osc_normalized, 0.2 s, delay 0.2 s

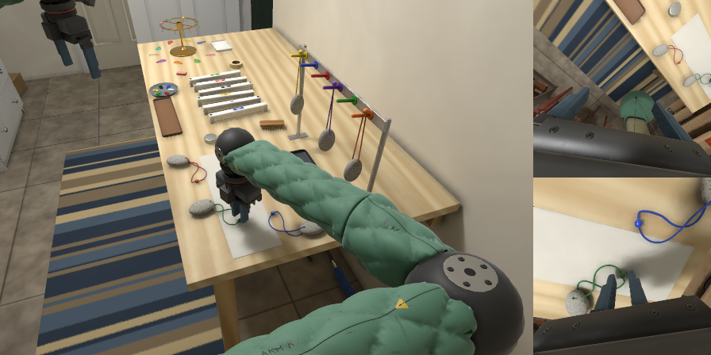R 692 -68 29, 0 0 -100, -14 -99 0, 22. L 643 382 318, 0 0 -100, 0 -100 0, 110. Camera 246 -478 688, 60 44 -66, 59 -81 0

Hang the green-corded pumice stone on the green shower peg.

[-0.004, 0.003, -0.017, 0.000, 0.000, 0.000, 0.61, 0.000, 0.000, 0.000, 0.000, 0.000, 0.000, -1.00]
